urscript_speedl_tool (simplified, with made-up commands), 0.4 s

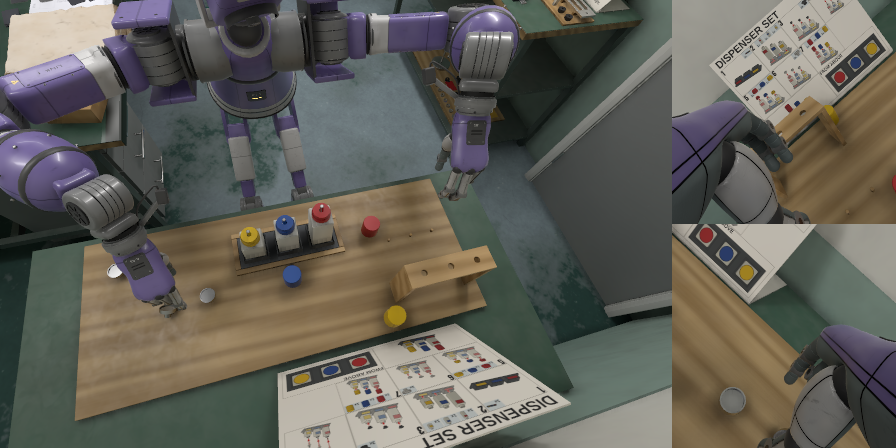R -276 660 159, 0 100 1, 46 1 -89, 39, tips 15 12 124, 15 88 125, 6 44 74, -10 40 66. L 253 526 353, 0 100 0, -7 0 100, 50, tips 15 -14 124, 24 -79 125, 6 -79 125, -10 -40 66. Base. Camera 766, 6 90 42, 100 -7 0

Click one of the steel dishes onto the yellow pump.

right: speedl(in_tool([-0.058, 0.008, 0.044, 0.01, 0.00, -1.18]), a=5)
right: rq_move(170)
right: set_thumb([0.000, -0.012, 0.000])
right: set_index([0.000, -0.013, 0.000])
right: set_middle([0.000, 0.000, 0.000])
right: set_ring([0.000, 0.000, 0.000])
left: speedl(in_tool([0.000, 0.000, 0.000, 0.00, 0.00, 0.00]), a=5)
left: rq_move(122)
left: set_thumb([0.000, 0.000, 0.000])
left: set_index([0.000, 0.000, 0.000])
left: set_middle([0.000, 0.000, 0.000])
left: set_ring([0.000, 0.000, 0.000])
set_base([0.000, 0.000, 0.000])
